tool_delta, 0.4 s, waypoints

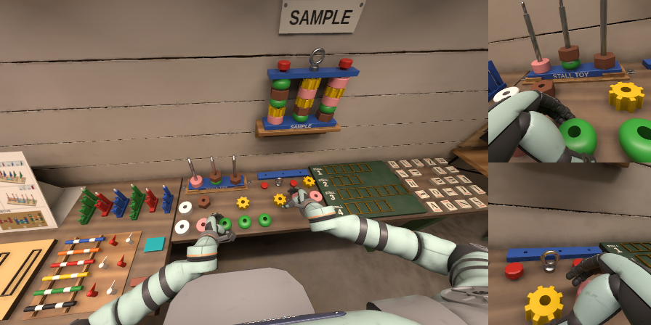R 175 581 334, -49 82 30, 52 0 86, 63, tips 13 1 105, 18 77 106, 4 77 106. L -73 615 245, 47 82 33, 58 0 -81, 48, tips 13 -7 105, 18 -67 105, 3 -68 105. Base. Head -6 46. Camera 634, 0 74 67, 100 0 0

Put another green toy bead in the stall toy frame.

R500500500t500499500i500500500m500500500 L507498491500500500483t501476496i500515498m500509499 B500500500
